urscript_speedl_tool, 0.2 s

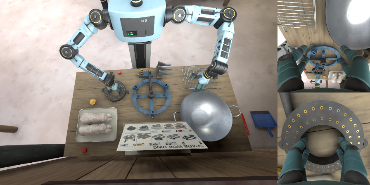R -271 1064 425, 0 100 0, 99 0 -12, 78, tips 18 -50 137, 19 45 138, -19 44 137, -19 -49 136. L 345 853 376, -26 96 -1, 4 0 -100, 83, tips 19 50 131, 19 -50 131, -19 -50 131, -19 50 131. Base. Camera 1831, -5 93 35, 100 5 0

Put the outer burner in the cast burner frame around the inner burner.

speedl(in_tool([-0.001, -0.002, -0.020, 0.00, 0.00, 0.00]), a=5) # right
rq_move(0) # right
set_thumb([0.000, -0.028, -0.022]) # right
set_index([0.000, 0.036, -0.026]) # right
set_middle([0.000, 0.035, -0.025]) # right
set_ring([0.000, -0.030, -0.019]) # right
speedl(in_tool([0.000, 0.000, 0.000, 0.00, 0.00, 0.00]), a=5) # left
rq_move(64) # left
set_thumb([0.000, 0.000, 0.000]) # left
set_index([0.000, 0.000, 0.000]) # left
set_middle([0.000, 0.000, 0.000]) # left
set_ring([0.000, 0.000, 0.000]) # left
set_base([0.000, 0.000, 0.00])
